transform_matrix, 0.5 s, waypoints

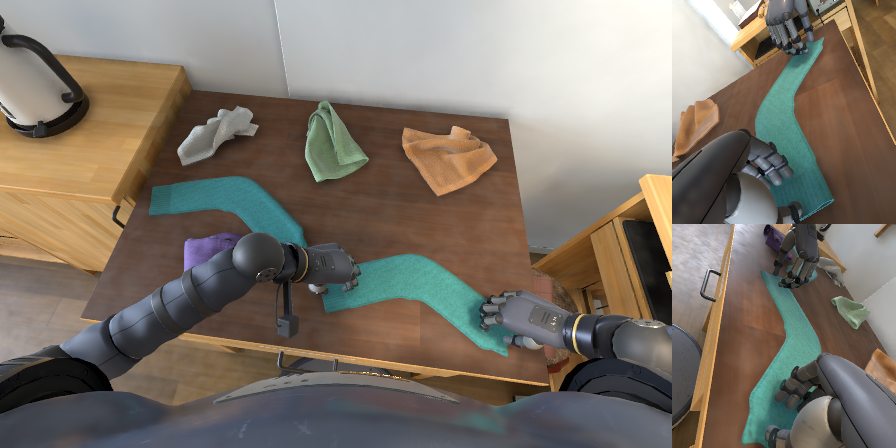R 224 -302 823, 2 1 -100, 60 80 2, 26, tips 15 26 125, 21 67 126, 4 67 126, -13 68 121, -28 70 110. L 308 2 823, 0 -2 -100, -27 96 -2, 26, tips 15 -26 124, 21 -67 125, 4 -67 125, -12 -68 121, -27 -69 110. Base. Head 0 62. Camera 115 0 1457, 47 0 -88, 0 -100 0
right matrix: -0.797 0.603 0.015 0.224 0.604 0.797 0.013 -0.302 -0.004 0.019 -1.000 0.823; gripper: 0.026; thumb: 0.015 0.026 0.125; index: 0.021 0.067 0.126; middle: 0.004 0.067 0.126; ring: -0.013 0.068 0.121; little: -0.028 0.070 0.110
left matrix: -0.963 -0.268 0.003 0.308 -0.268 0.963 -0.021 0.002 0.003 -0.021 -1.000 0.823; gripper: 0.026; thumb: 0.015 -0.026 0.124; index: 0.021 -0.067 0.125; middle: 0.004 -0.067 0.125; ring: -0.012 -0.068 0.121; little: -0.027 -0.069 0.110
base: 0.000 0.000 0.000
head: 0.000 1.082

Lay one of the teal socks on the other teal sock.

right matrix: -0.797 0.604 0.014 0.223 0.604 0.797 0.012 -0.302 -0.004 0.018 -1.000 0.818; gripper: 0.025; thumb: 0.015 0.027 0.125; middle: 0.004 0.067 0.125
left matrix: -0.963 -0.268 0.003 0.309 -0.268 0.963 -0.021 0.003 0.002 -0.021 -1.000 0.816; index: 0.021 -0.068 0.125; little: -0.027 -0.070 0.110
